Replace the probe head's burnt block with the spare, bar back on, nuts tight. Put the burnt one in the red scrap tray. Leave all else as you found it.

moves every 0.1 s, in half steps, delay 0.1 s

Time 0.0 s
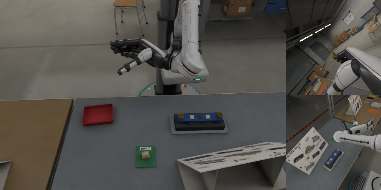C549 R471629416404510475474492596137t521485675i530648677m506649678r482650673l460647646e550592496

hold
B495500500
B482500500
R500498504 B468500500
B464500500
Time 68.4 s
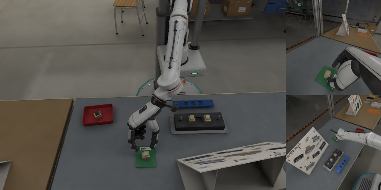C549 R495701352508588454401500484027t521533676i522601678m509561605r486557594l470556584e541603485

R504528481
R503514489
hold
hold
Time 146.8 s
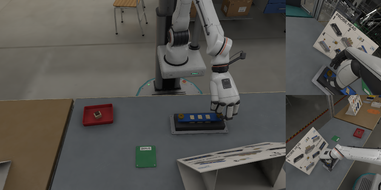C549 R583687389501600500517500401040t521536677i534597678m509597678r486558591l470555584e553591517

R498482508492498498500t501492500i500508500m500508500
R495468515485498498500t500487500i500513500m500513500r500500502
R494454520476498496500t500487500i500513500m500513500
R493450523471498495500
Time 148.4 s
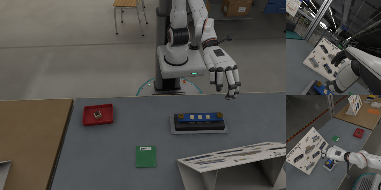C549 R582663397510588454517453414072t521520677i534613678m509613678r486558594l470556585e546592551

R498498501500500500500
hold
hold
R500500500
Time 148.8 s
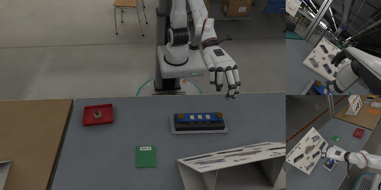C549 R582663397510588454517453414072t521520677i534613678m509613678r486558594l470556585e546592552

hold
hold
hold
hold
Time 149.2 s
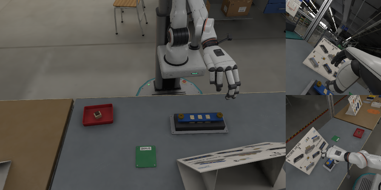C549 R582663397510588454517453414072t521520677i534613678m509613678r486558594l470556585e546592552

done
